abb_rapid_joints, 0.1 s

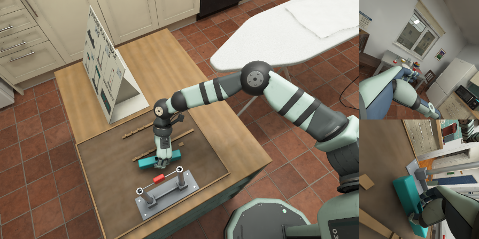R joints 109 40 33 67 3 -57 -144, 584 -262 46, 39 16 -91, -37 93 1, 24, tips 14 21 104, 18 58 106, 3 58 105, -11 57 102. L joints 143 79 79 141 46 27 42, 466 186 422, 58 -82 -4, -82 -58 0, 81, tips 13 10 103, 18 -89 104, 3 -89 105, -11 -90 102. Torso joints 686. Base. Camera 463 -14 794, 7 -49 -87, -100 -6 -5
T_ROB_R: MoveAbsJ [109.4,40.1,32.9,67.0,2.8,-57.1,-144.1], vmax, fine, tool0;
T_ROB_R: g_MoveTo 23.9;
T_ROB_R: Set_thumb [13.5,21.1,104.4];
T_ROB_R: Set_index [18.0,57.6,105.5];
T_ROB_R: Set_middle [3.4,57.7,105.3];
T_ROB_R: Set_ring [-11.0,57.0,102.5];
T_ROB_L: MoveAbsJ [142.5,79.0,78.7,140.7,46.1,26.8,41.6], vmax, fine, tool0;
T_ROB_L: g_MoveTo 80.6;
T_ROB_L: Set_thumb [12.6,10.3,103.3];
T_ROB_L: Set_index [17.7,-89.0,104.3];
T_ROB_L: Set_middle [3.3,-89.5,105.3];
T_ROB_L: Set_ring [-10.6,-90.1,102.1];
Set_torso [686.0];
Set_base [0.0,0.0,0.0];

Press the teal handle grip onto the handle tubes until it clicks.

T_ROB_R: MoveAbsJ [113.9,40.2,31.7,68.5,3.8,-59.0,-143.0], vmax, fine, tool0;
T_ROB_R: g_MoveTo 9.4;
T_ROB_R: Set_thumb [13.8,38.5,99.1];
T_ROB_R: Set_index [17.5,46.7,103.0];
T_ROB_R: Set_middle [3.6,52.9,104.2];
T_ROB_R: Set_ring [-10.7,53.6,101.7];
